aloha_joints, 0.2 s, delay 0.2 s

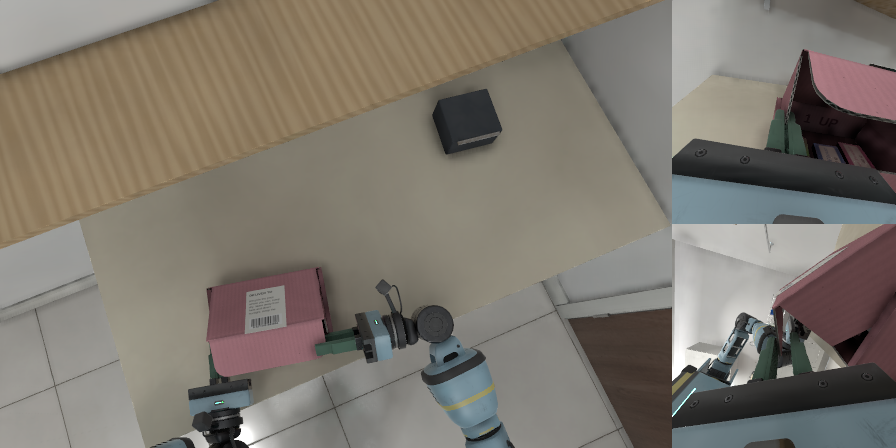R joints 54 21 -23 72 118 -76 -23, 540 -91 158, 0 100 0, 47 0 -88, 18. L joints 98 21 -128 100 -22 -89 127, 578 111 100, 100 -2 -7, -2 -100 -1, 2. Torso joints 439. Base. Camera 538 -111 1069, 24 -5 -97, -19 -98 1
[1.709, 0.370, -2.228, 1.749, -0.385, -1.558, 2.215, 0.02, 0.936, 0.370, -0.409, 1.265, 2.061, -1.327, -0.395, 0.16, 0.439, 0.000, 0.000, 0.000]

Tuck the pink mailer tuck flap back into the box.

[1.712, 0.371, -2.228, 1.753, -0.381, -1.557, 2.215, 0.00, 0.961, 0.429, -0.402, 1.257, 2.061, -1.379, -0.428, 0.16, 0.439, 0.000, 0.000, 0.000]
